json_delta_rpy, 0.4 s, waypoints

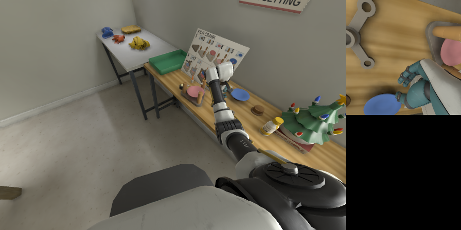R 515 -522 97, -1 -83 -55, 28 53 -80, 17, tips 15 31 125, 23 63 125, 6 63 125, -10 40 66, -22 39 60. Base. Camera 65 -25 615, 59 -16 -79, -27 -96 0

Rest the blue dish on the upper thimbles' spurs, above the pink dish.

{"arm": {"position": {"x": -11.2, "y": -39.5, "z": -18.2}, "rotation": {"roll": -11.6, "pitch": 9.8, "yaw": 20.5}, "thumb": {"thumb_x": 0.0, "thumb_y": -0.3, "thumb_z": 0.1}, "middle": {"middle_x": 0.0, "middle_y": 0.2, "middle_z": 0.1}, "ring": {"ring_x": 0.0, "ring_y": 0.0, "ring_z": 0.1}, "little": {"little_x": 0.2, "little_y": 0.0, "little_z": 0.1}}, "base": {"forward": 0.1, "left": 0.1, "turn_left": 0.0}}
